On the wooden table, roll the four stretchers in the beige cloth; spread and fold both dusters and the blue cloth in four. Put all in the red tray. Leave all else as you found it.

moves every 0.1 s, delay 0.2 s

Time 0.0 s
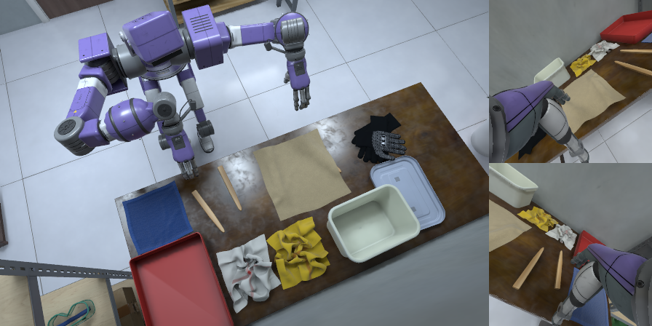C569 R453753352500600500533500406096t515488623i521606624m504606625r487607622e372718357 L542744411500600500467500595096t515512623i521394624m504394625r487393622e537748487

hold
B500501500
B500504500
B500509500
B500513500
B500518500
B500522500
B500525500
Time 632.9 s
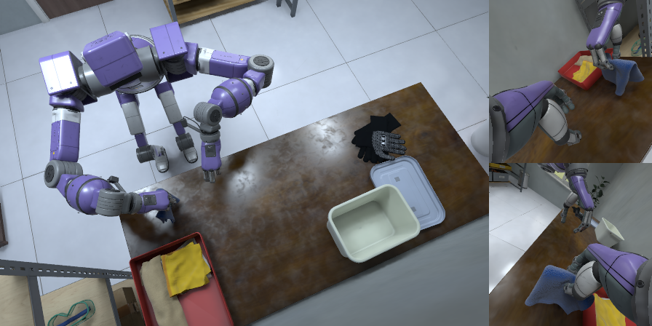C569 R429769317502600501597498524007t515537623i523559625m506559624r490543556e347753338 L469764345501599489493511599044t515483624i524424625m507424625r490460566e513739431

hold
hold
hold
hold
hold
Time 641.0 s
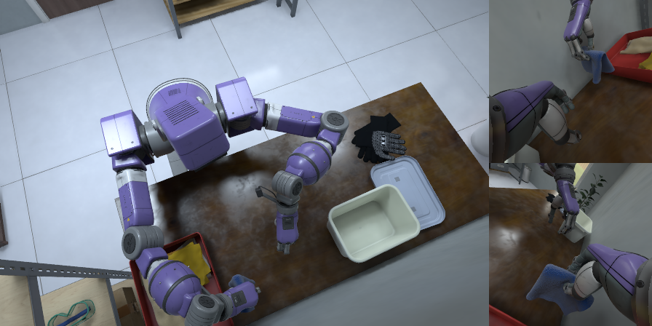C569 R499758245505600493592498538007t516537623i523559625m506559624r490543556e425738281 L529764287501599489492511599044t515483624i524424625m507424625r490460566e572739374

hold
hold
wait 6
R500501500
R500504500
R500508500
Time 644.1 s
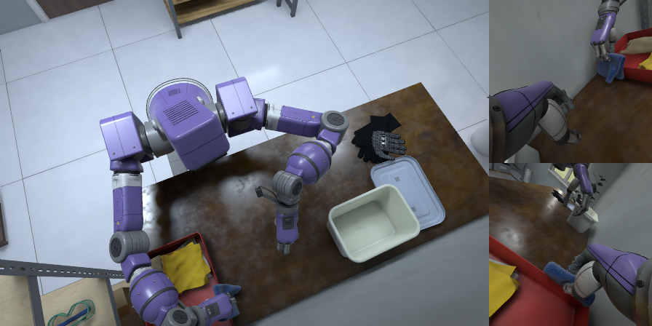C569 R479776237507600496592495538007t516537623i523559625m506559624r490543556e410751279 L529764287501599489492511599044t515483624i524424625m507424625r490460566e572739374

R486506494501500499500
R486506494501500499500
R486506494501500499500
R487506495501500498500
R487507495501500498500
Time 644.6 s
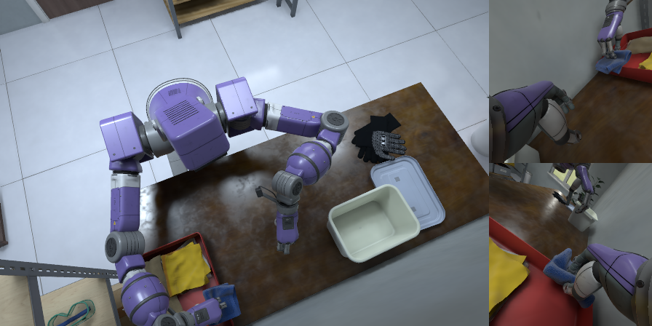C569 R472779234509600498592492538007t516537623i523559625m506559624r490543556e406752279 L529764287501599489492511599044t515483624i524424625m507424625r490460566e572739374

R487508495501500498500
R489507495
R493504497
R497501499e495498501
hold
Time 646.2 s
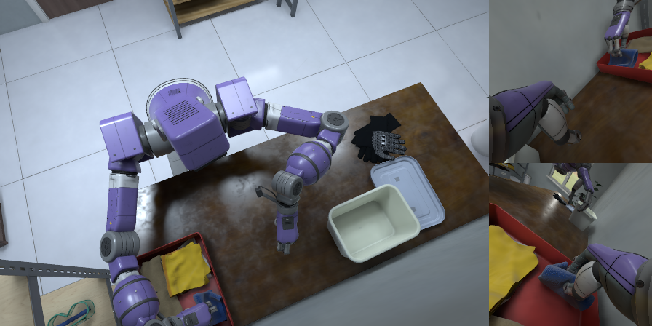C569 R465783231513599499592489538007t516537623i523559625m506559624r490543556e401754280 L529764287501599489492511599044t515483624i524424625m507424625r490460566e572739374

R491508496
R491509496501500499500
R492509497501500499500
R492509497
R491508497500500499500
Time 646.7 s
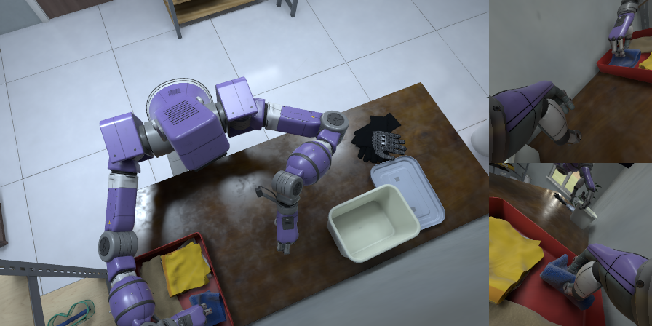C569 R461787229514599500592487538007t516537623i523559625m506559624r490543556e400755280 L529764287501599489492511599044t515483624i524424625m507424625r490460566e572739374

R492508496
R494507497500500499500
R496505498
R497503499
hold
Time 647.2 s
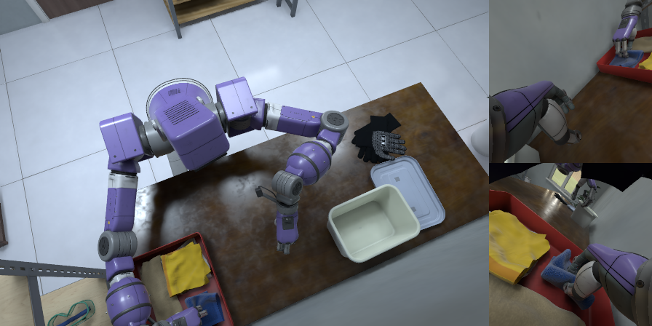C569 R458791228516599500591485538007t516537623i523559625m506559624r490543556e399756281 L529764287501599489492511599044t515483624i524424625m507424625r490460566e572739374

hold
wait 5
R500500500500500501500
Ri500495498m500495498
R500499500500501501500t500507498i500496499m500497499r500499502
R499499499500501501500t500499500i500501500m501501500r500498506
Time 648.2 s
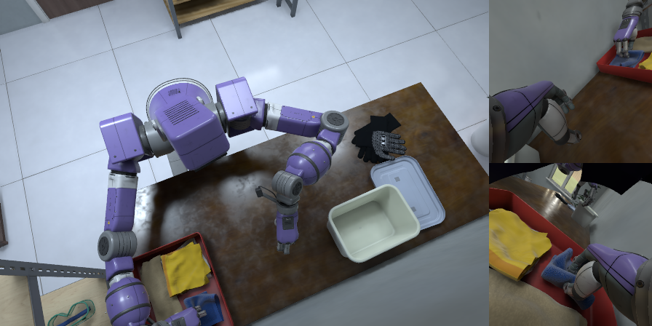C569 R457791228515599500592486538007t516537623i523559625m506559624r490543556e399756281 L529764287501599489492511599044t515483624i524424625m507424625r490460566e572739374

R499499499500500501500t499493501i500504501m501504501r500499507
R499499499499500501500t499493501m500504501r500500507
R499499500499500502500t499491501i500506500m500507501r500499505
R498499499t500496501i500502500m500503500
R498499499t500495500i500505500m500505500
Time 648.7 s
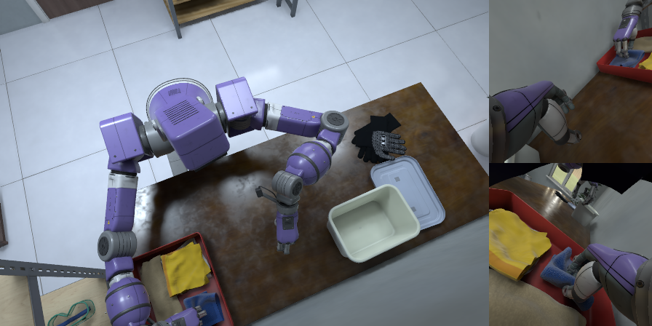C569 R456791228512599499592489537022t515528624i523565625m506565626r490540565e399756280 L529764287501599489492511599044t515483624i524424625m507424625r490460566e572739374

R498499499500500501500t500499500i500502500m500501500
R495497498499500503500t500497500i500503500m500503500
R493495497499500504500
R491493496499500504500
R491491496499500503500
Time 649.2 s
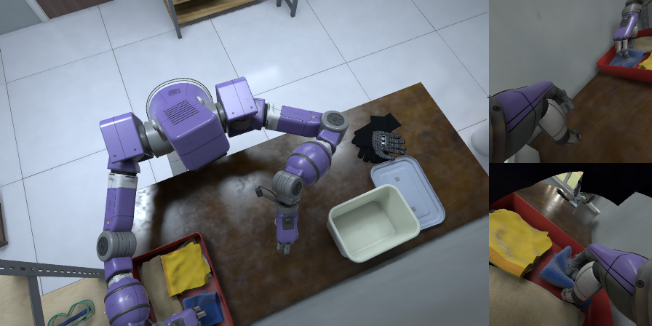C569 R454789226509600498593493537029t515525625i523569626m506569625r490540566e399754280 L529764287501599489492511599044t515483624i524424625m507424625r490460566e572739374

R491489496499500502500
R493489498499500502500
R496488498
R498487499
R500487500
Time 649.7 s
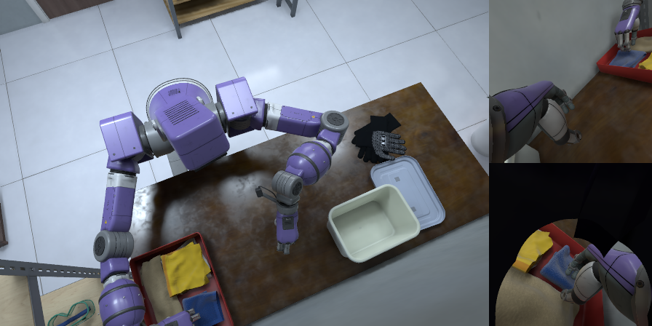C569 R450783225505600496593497537030t515524625i523569626m506569625r490540566e398750279 L529764287501599489492511599044t515483624i524424625m507424625r490460566e572739374

R502487501
R504486501
R505487502
R504490502
R504493502
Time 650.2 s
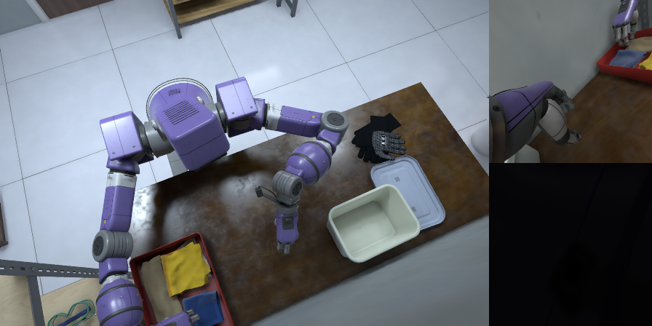C569 R451777225505600496593497537030t515524625i523569626m506569625r490540566e399747279 L529764287501599489492511599044t515483624i524424625m507424625r490460566e572739374

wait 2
R500500500
hold
Ri500501500
R500498501501504501500
R499497502501508501500t500499500m500501500
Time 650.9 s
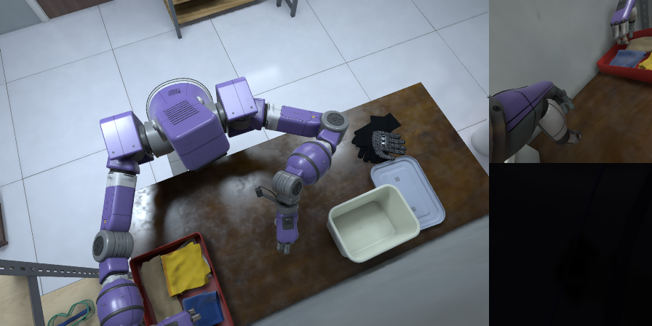C569 R452775226505600496593497537030t515524625i523569626m506569625r490540566e400746279 L529764287501599489492511599044t515483624i524424625m507424625r490460566e572739374

R498495503502513501500
R498494503502516500500t500499500i500501500m500502500e480506503
R499494504503517500500e479505504
R498494505503517500500t500498500i500502500
R498495505502517501500m500501500
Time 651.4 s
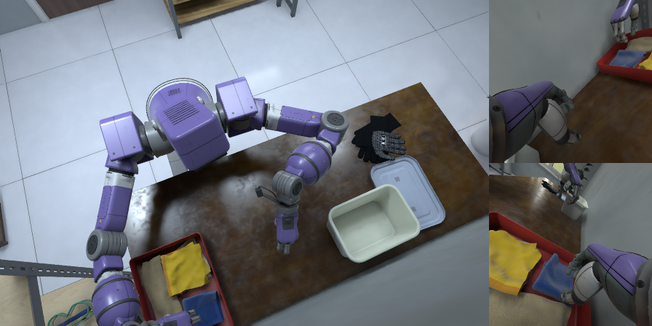C569 R452773227503600499599497515033t515523625i523571626m506571625r490540566e392749280 L529764287501599489492511599044t515483624i524424625m507424625r490460566e572739374

R497495505501518501500m500501500
R496495505501518500500
R495495506500517500500t501499500i500501500m500501500
R494496506500517501500
R493496506500518501500t500498500i500502500m500502500
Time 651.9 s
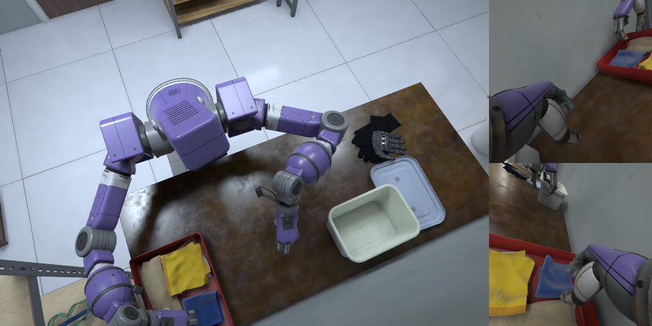C569 R450770230502600500599498483036t515521625i524572626m506572626r490540566e382752283 L529764287501599489492511599044t515483624i524424625m507424625r490460566e572739374

R492497505501518500500i500501500
R492496506501517500500t500498500i500501500
R493496506501517501500
R493496506500518501500i500501500m500501500
R493497506500518500500
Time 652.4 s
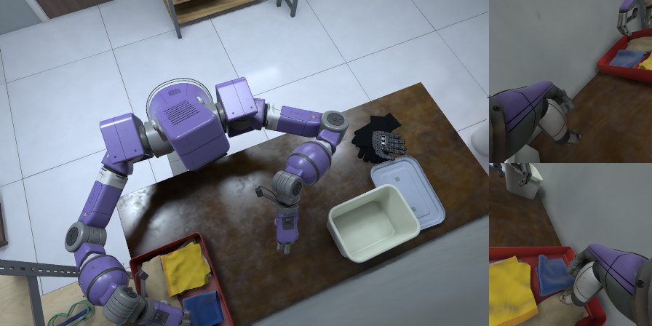C569 R446768233500600501587500450040t515519625i524574626m506574626r490540566e374752286 L529764287501599489492511599044t515483624i524424625m507424625r490460566e572739374

R493497505500517500500t500499500i500502500m500501500
R494497505500517500500m500501500
R494497506500518500500t500498500m500501500
R493497506501518500500m500501500e492495503
R492497506501517500500i500501500m500501500
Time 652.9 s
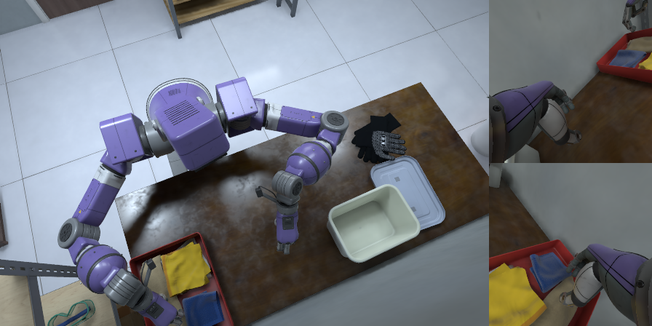C569 R442766236500600500566500425043t515518625i524576626m507576626r490540566e369752288 L529764287501599489492511599044t515483624i524424625m507424625r490460566e572739374

R494497505500514500500
R496499503500509500500
R498500501500505500500
hold
hold
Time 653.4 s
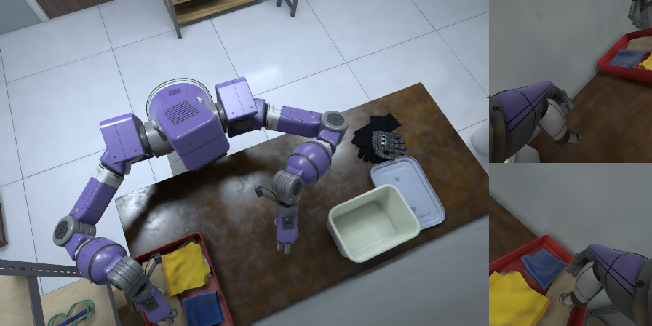C569 R440765238501600500552500414045t515517625i524577626m507577626r490540566e367751289 L529764287501599489492511599044t515483624i524424625m507424625r490460566e572739373

R506501499
R512503498500501501500
R518506497500502501500
R522508495499503500500
R523510495499503499500
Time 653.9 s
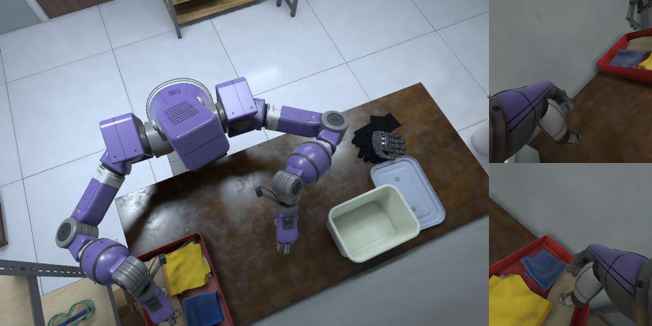C569 R444767237500600500550500413045t515517625i524577626m507577626r490540566e371751287 L529764287501599489492511599044t515483624i524424625m507424625r490460566e572739373

R522510495499503500500
R522511496500503500500
R522511496499503500500
R521512496499503500500
R522512496499503500500
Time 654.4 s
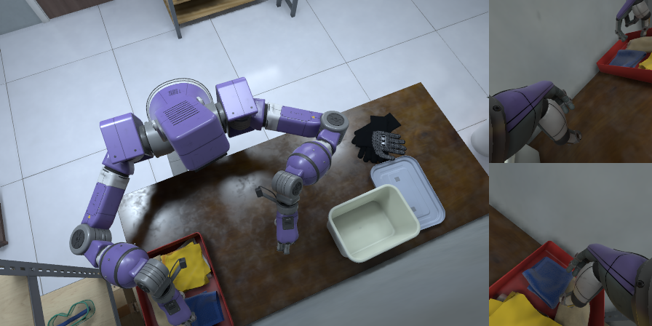C569 R456772235500600499545500411045t515517625i524577626m507577626r490540566e381754284 L529764287501599489492511599044t515483624i524424625m507424625r490460566e572739373

R522513496500502499500
R523514497500502498500
R522515497500503497500
R521515497500503497500
R518516497501502497500e512505500
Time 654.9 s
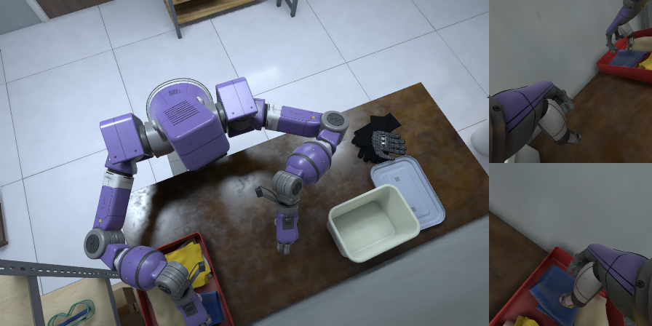C569 R467779233502600499541498409045t515517625i524577626m507577626r490540566e390758282 L529764287501599489492511599044t515483624i524424625m507424625r490460566e572739373

R514518498501502498500
R509520498
R506522499
R503518499
R501514500
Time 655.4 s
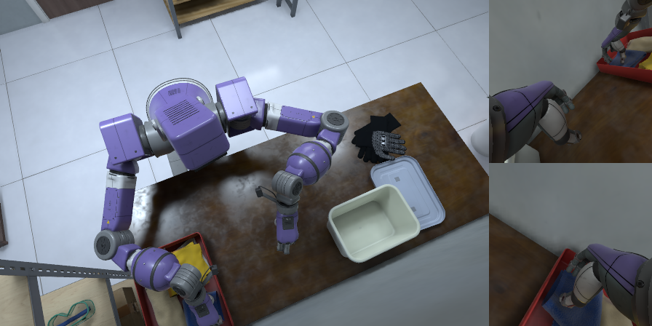C569 R474789232505600500538498408045t515517625i524577626m507577626r490540566e395762283 L529764287501599489492511599044t515483624i524424625m507424625r490460566e572739374

R500507500
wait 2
Rm500501500
R500501500
R500502500
R500503500
R500503500t500499500
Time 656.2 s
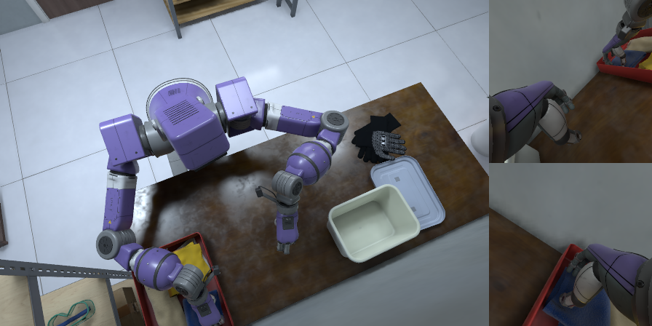C569 R474793232505600500538498408045t515517625i524577626m507577626r490540566e395764283 L529764287501599489492511599044t515483624i524424625m507424625r490460566e572739374

hold
R500502500m499501500
hold
R500503500t500501500i500499500m500500499
Rt501506499i500496499m500497499
Rt501512498i500494499m500495499r500500497
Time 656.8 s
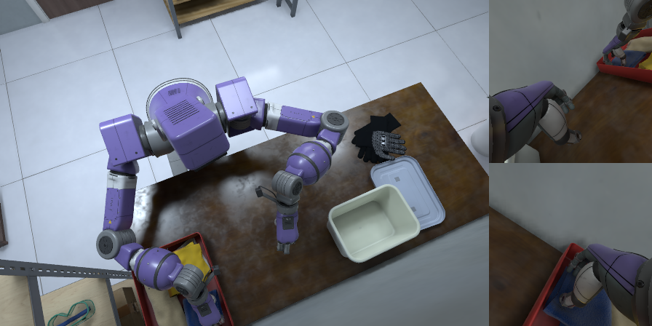C569 R475793232505600500538498408045t515517625i524577626m506577625r490540566e395764283 L529764287501599489492511599044t515483624i524424625m507424625r490460566e572739374

Rt501515497i499493499m500493499
R500502500i499494499r500500497
R500502500t500504500r500500497
R500502500t500498501i500499500m500499501r500500497
R500502500t500496502i501500501r500500497
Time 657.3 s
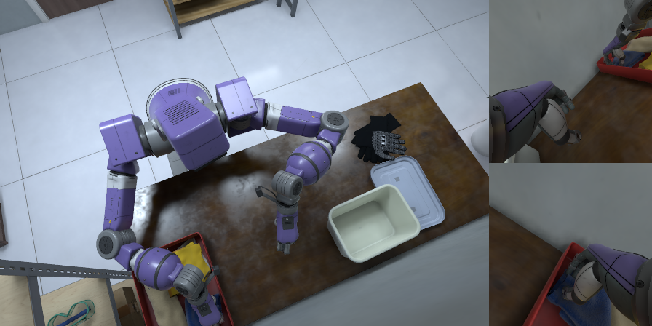C569 R475794232505600500538498408022t516531622i523568624m506570623r490540562e395764283 L529764287501599489492511599044t515483624i524424625m507424625r490460566e572739374

R500503500r500501498
hold
Rm500500501r500501501
Rt500497500i500501500r500500502
Rt499494500i500503500m500502501r500499505
Rt499493501i500504500m500503501r500499506
Rt500493501i500504500m500504501
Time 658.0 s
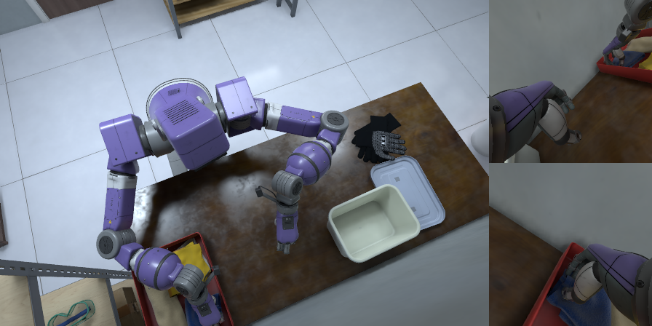C569 R475794232505600500538498408026t515527623i524569625m506569624r490541561e395764284 L529764287501599489492511599044t515483624i524424625m507424625r490460566e572739374

Rt500494501
Rt500498501i500499501m500501502
Rt500505500i500498500m500500501
R500502500t501511498i500496499m500497500r500500497
R500503500t501516497i499494499m500495499
Rt501512497m500495499r500500497
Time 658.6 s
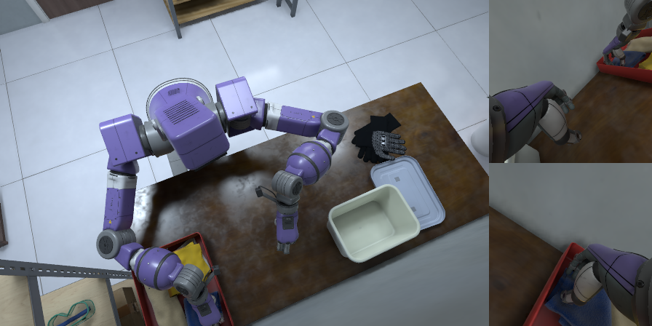C569 R475794232505600500538498408031t515525624i523570625m506570625r490540566e395764284 L529764287501599489492511599044t515483624i524424625m507424625r490460566e572739374

Rt500508498i500495499m500495499r500500497
Rt500506498i500496499m500495499r500500497
Rt500505499i500496499r500500497
R500503500r500500497
Rt500505499i500497500m500497500
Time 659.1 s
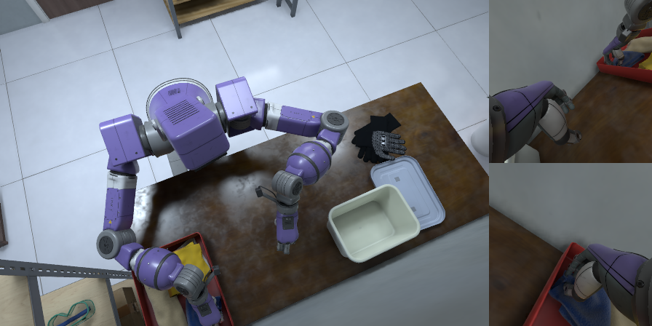C569 R475794232505600500538498408011t516538622i523563624m506564623r490540560e395764284 L529764287501599489492511599044t515483624i524424625m507424625r490460566e572739374

Rr500501498
Rm500497500r500501498
Ri500497500m500496500
Rt500506498i500496499r500501499
Rm500496499
Rt500507498i499496499m500496499r499502499
hold
hold
Rm500496499
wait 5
R500501500
R499499500
R499497500500501499500
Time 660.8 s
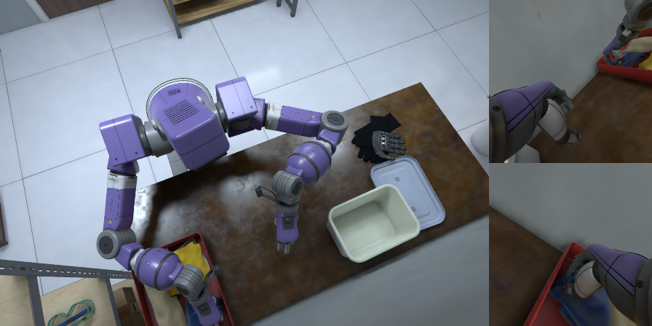C569 R475794232505600500538498408008t516538622i523561624m506562623r489543555e395764284 L529764287501599489492511599044t515483624i524424625m507424625r490460566e572739374

R498494500t500507498i500496499
R498493500
R497491500m500495499
R497492500t500508498
R497492500
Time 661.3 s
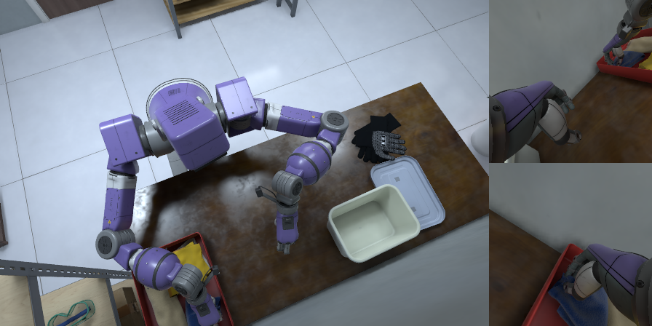C569 R474791232506600500537498407008t516539622i523561625m506562624r489543555e394763283 L529764287501599489492511599044t515483624i524424625m507424625r490460566e572739374

R498494500i499495499
R498496499t500509497m499494498
R499498499
Ri500494498
hold
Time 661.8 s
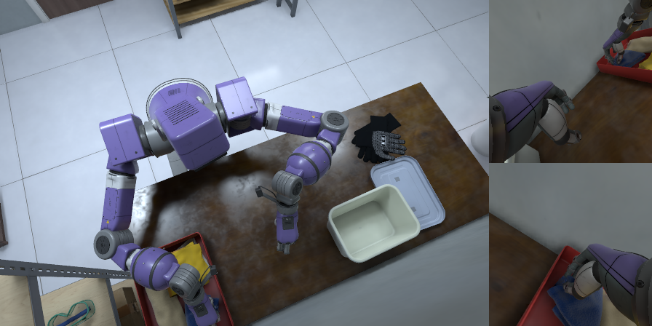C569 R472789232506600500537498407007t516539623i523561625m506561624r489543555e393762283 L529764287501599489492511599044t515483624i524424625m507424625r490460566e572739374

hold
R499498500
R497497499
R495496498
R493496498
R493496498
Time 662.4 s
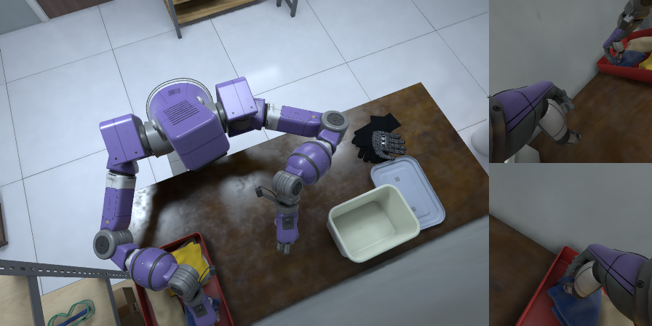C569 R472788231506600500537498407007t516539623i524560625m506561624r489543555e393762283 L529764287501599489492511599044t515483624i524424625m507424625r490460566e572739374

R493498498
R493499497
R492500497
R492500497
R492500497
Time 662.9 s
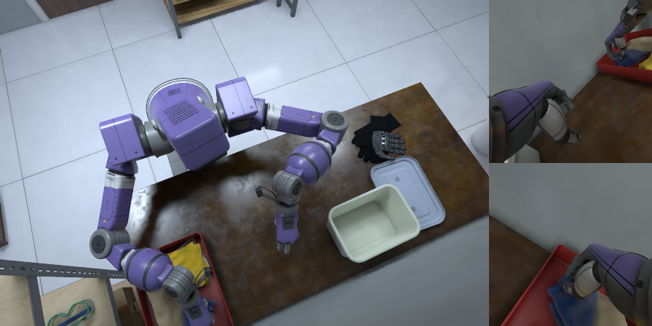C569 R468786230506600500537498407007t516539623i524560625m506561624r489543555e390761283 L529764287501599489492511599044t515483624i524424625m507424625r490460566e572739374

R494500497
R496500498
hold
hold
hold
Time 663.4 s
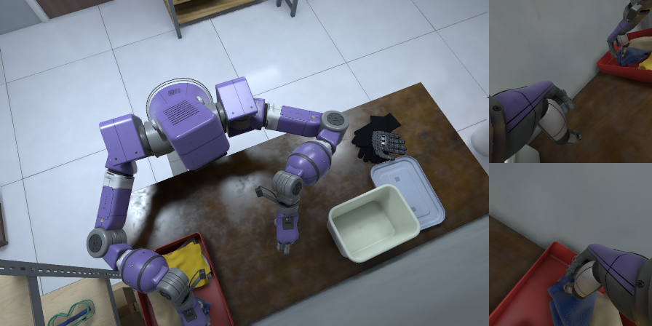C569 R465786229506600500537498407007t516539623i524560625m506561624r489543555e388761284 L529764287501599489492511599044t515483624i524424625m507424625r490460566e572739374

R500498500
R499495500
R498492500
R497491499
R497491499
R496491499
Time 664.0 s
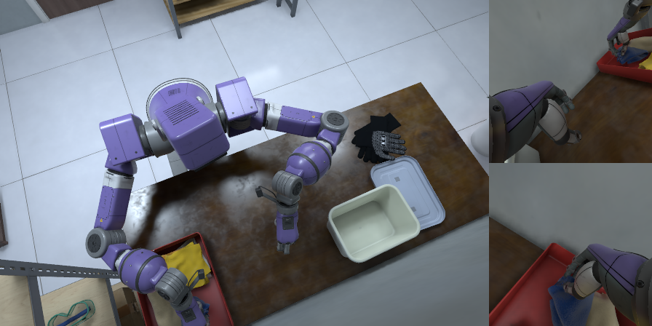C569 R464783229506600500537498407007t516539623i524560625m506561624r489543555e388760283 L529764287501599489492511599044t515483624i524424625m507424625r490460566e572739374

R496492499
R495492499
R494492499
R494492498
R493493498
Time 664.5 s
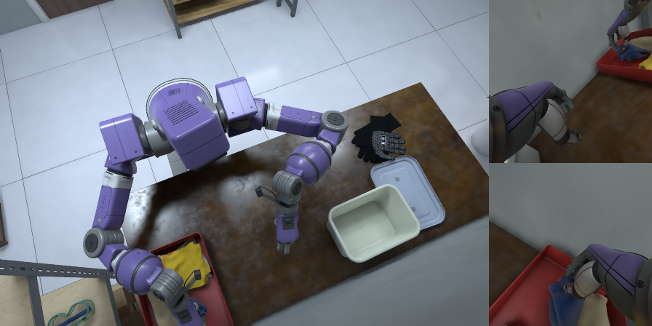C569 R462779228506600500537498407007t516539623i524560625m506561624r489543555e387758283 L529764287501599489492511599044t515483624i524424625m507424625r490460566e572739374

R492494498
R493495499
R495497499
hold
hold
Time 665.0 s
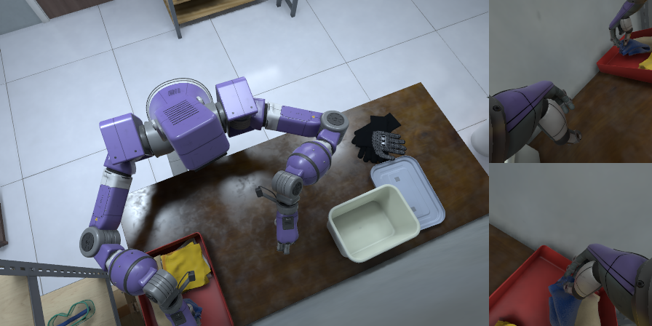C569 R458776227506600500537498407007t516539623i524560625m506561624r489543555e384757283 L529764287501599489492511599044t515483624i524424625m507424625r490460566e572739374

R500500500
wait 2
R502501500
R504503501
R506506502
R507508503
R508508503e503501499
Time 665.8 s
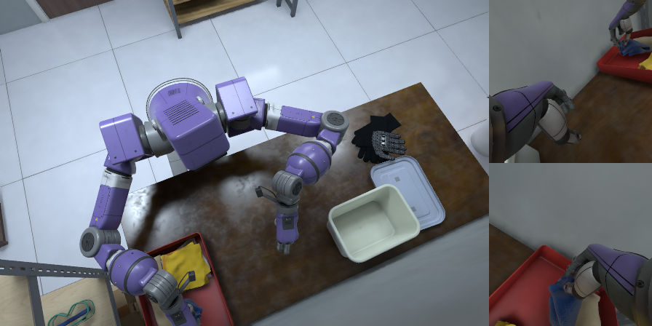C569 R460777228506600500537498407007t516539623i524560625m506561624r489543555e385758283 L529764287501599489492511599044t515483624i524424625m507424625r490460566e572739374

R509508502
R509507502499500500500
R509508503
R509508503
R509508502
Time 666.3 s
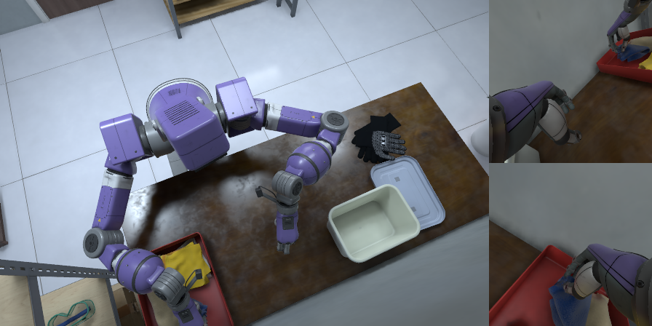C569 R464781229506600499537497407007t516539623i524560625m506561624r489543555e387759283 L529764287501599489492511599044t515483624i524424625m507424625r490460566e572739373

R508507502
R508507503
R509507503
R509507502
R510507502
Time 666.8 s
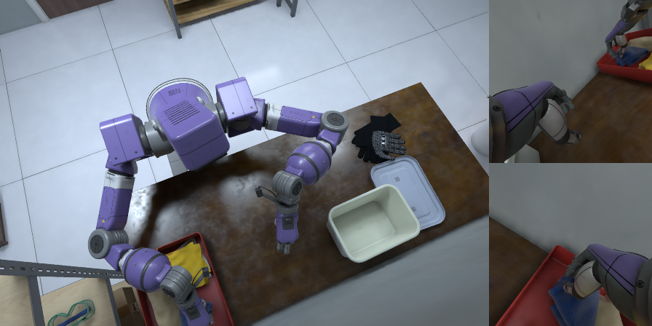C569 R469785230506600499537497407007t516539623i524560625m506561624r489543555e391761283 L529764287501599489492511599044t515483624i524424625m507424625r490460566e572739373

R510508503
R508506503
R505504501
hold
R501501500
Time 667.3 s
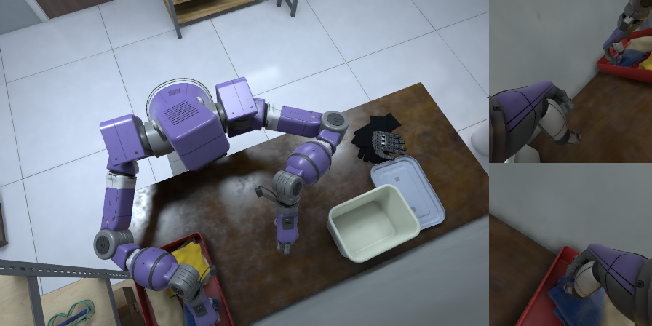C569 R473789231506600499537497407007t516539623i524560625m506561624r489543555e394763283 L529764287501599489492511599044t515483624i524424625m507424625r490460566e572739373

Rt500506498i499496499m500496499r501499502
Rt499497500i499501500m500501500r501497506
Rt499491501i500504500m500503500r500499507
R500501500t499491501m500504500r500498508
Rt499493501
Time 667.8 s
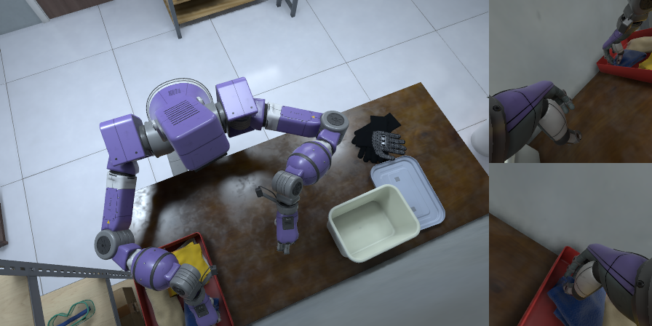C569 R473789231506600499537497407015t515533624i524563625m506563625r490541562e394763283 L529764287501599489492511599044t515483624i524424625m507424625r490460566e572739373

Rt500495501i500503501m500503501r500499503
hold
Ri500502500m500502500
Ri500501500
hold
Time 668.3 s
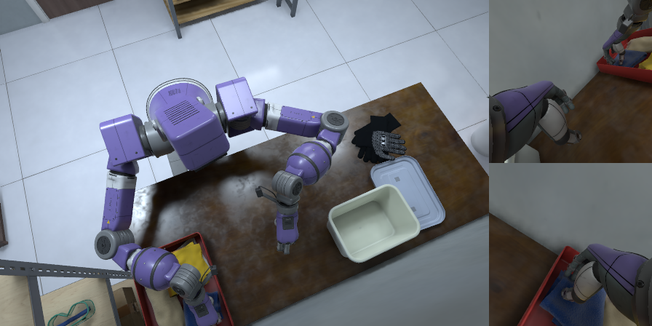C569 R473789231506600499537497407025t515527625i524566626m506567626r490540566e394763283 L529764287501599489492511599044t515483624i524424625m507424625r490460566e572739373

hold
Rt500498500i500502500m500502500
Rt500497500i500503500m500503500
hold
hold
Rt500499500i500502500m500501500
Rt500497500i500503500m500503500
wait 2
